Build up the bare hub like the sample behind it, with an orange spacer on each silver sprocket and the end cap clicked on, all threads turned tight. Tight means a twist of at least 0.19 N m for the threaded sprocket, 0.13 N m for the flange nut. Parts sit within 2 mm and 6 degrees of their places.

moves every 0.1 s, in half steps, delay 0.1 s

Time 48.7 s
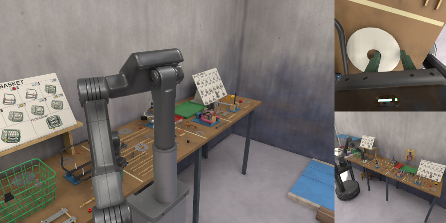C522 R438694508500600500591500458050e438559456

R567496457500522500500
R565498457499522498500
R565498457499522498500
R564500458500522500500
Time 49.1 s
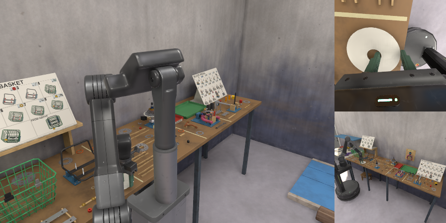C522 R452694500500600499582500443050e445556452

R559502462502520499500
R538510476501512497500
R517518488499506498500
R503520497
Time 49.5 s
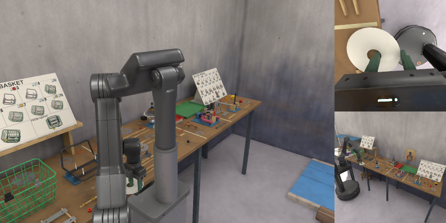C522 R461696494500600500576500435050e449556453

R499514498
R499506498
R499502498500500500510
hold
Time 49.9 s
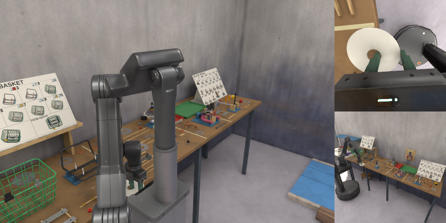C522 R461698494500600500576500435050e449557455

hold
hold
hold
hold
hold
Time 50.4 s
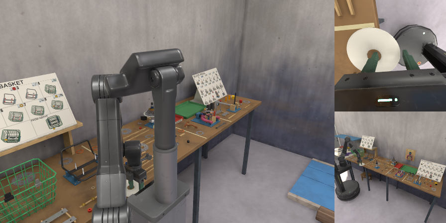C522 R461699494500600500576500435059e449557455

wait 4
R497500499
hold
hold
hold
R497476499
R494450500501504502500
R476436504503524508500
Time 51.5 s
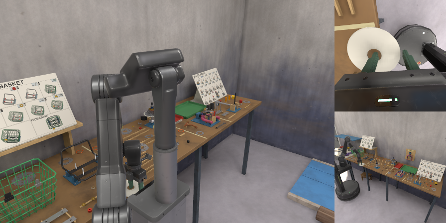C522 R461695494500600500575500434060e450554450

R458434509505548513490
R450444514505564520500
R447456513502570523500
R447468513498572524500
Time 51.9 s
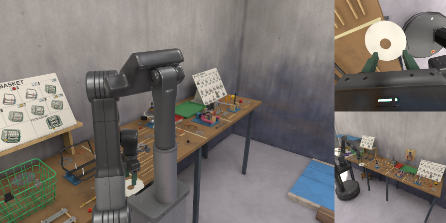C522 R452682497490599505545509411058e450550438

R450472514496572525500
R452476513493572528500
R452478513491570529500
R453480512489568529500
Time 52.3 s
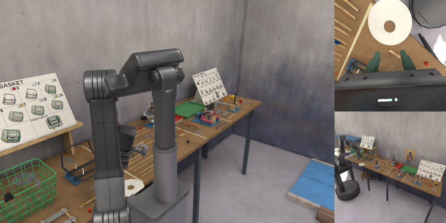C522 R441677500474596511490508401050e450548434

R455482510486568531500
R457482509484568531500
R457482511482566532500
R457484511478564533500
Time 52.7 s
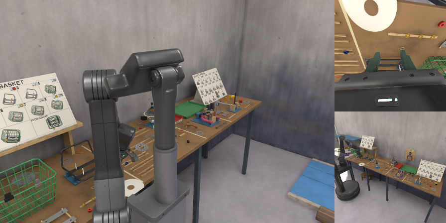C522 R431673503460590517442490419050e450548432

R457484511476562534500
R459484510472562535500
R458484509471560538500
R458486509469558539500
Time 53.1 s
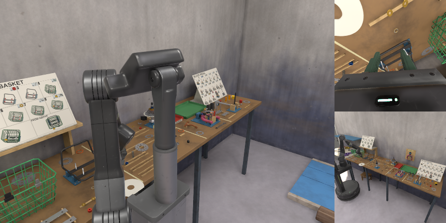C522 R422669505447582523418459460050e451548433

R459486510467556537500
R461486510465554538500
R461486510464552541500
R461484510462550541500
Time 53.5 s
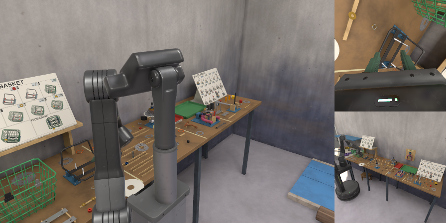C522 R413666508436572528427432508050e451549435

R459484510460548542500
R458486509458546543500
R460486508456544543500
R461486510454540544500
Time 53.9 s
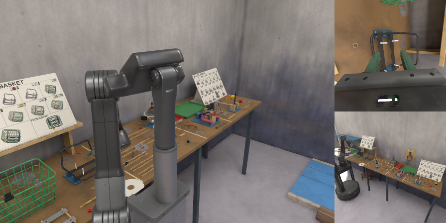C522 R404663510426559532463424553050e450550439

R459486510453538547500
R457486509451536547500
R458486509450532545500
R458486509449530546500
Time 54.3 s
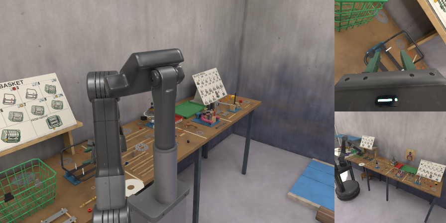C522 R395661513418545536506445583050e449553446

R457486509447528549500
R455486510447524549500
R455486512447522547500
R453486511445520547500
